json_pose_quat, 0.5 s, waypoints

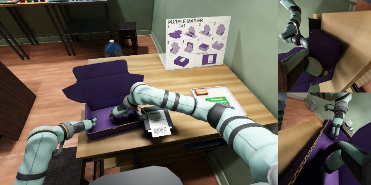R 403 17 834, 0 0 -100, 7 100 0, 29, tips 13 20 103, 17 59 104, 3 64 104. L 407 157 849, 65 2 -76, -11 99 -7, 6, tips 13 -30 104, 17 -47 104, 4 -49 104. Base. Head -10 46. Camera 118 -15 1388, 61 -12 -78, -17 -99 2
{"right": {"position": [0.403, 0.017, 0.834], "rotation": [0.000, -0.036, -0.999, -0.001], "gripper": 0.029, "thumb": [0.013, 0.020, 0.103], "index": [0.017, 0.059, 0.104], "middle": [0.003, 0.064, 0.104]}, "left": {"position": [0.407, 0.157, 0.849], "rotation": [0.344, -0.064, 0.937, -0.014], "gripper": 0.006, "thumb": [0.013, -0.030, 0.104], "index": [0.017, -0.047, 0.104], "middle": [0.004, -0.049, 0.104]}, "base": [0.000, 0.000, 0.000], "head": [-0.173, 0.802]}

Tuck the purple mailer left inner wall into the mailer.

{"right": {"position": [0.403, 0.016, 0.827], "rotation": [0.001, -0.035, -0.999, -0.001], "gripper": 0.042, "thumb": [0.013, 0.012, 0.104], "index": [0.017, 0.066, 0.105], "middle": [0.003, 0.067, 0.105]}, "left": {"position": [0.408, 0.156, 0.837], "rotation": [0.361, -0.059, 0.931, -0.013], "gripper": 0.010, "thumb": [0.015, -0.029, 0.103], "index": [0.018, -0.050, 0.104], "middle": [0.004, -0.051, 0.104]}, "base": [-0.001, 0.000, 0.000]}
